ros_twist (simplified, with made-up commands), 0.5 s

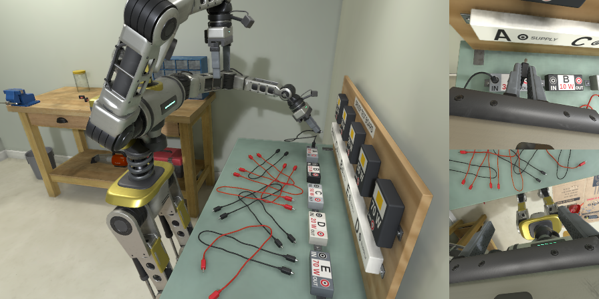R 276 45 1320, 0 0 -100, 0 -100 0, 110. L 603 417 1002, 67 -12 -74, -18 -98 -1, 12. Base. Camera 491 -785 1474, -22 87 -44, 97 24 -3

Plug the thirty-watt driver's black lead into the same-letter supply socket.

right_twist: {linear: {x: 0.000, y: 0.000, z: 0.000}, angular: {x: 0.00, y: 0.00, z: 0.00}}
right_gripper: {position: 0.110}
left_twist: {linear: {x: 0.058, y: -0.003, z: -0.012}, angular: {x: -0.01, y: 0.01, z: 0.31}}
left_gripper: {position: 0.000}
cmd_vel: {linear: {x: 0.000, y: 0.000}, angular: {z: 0.000}}
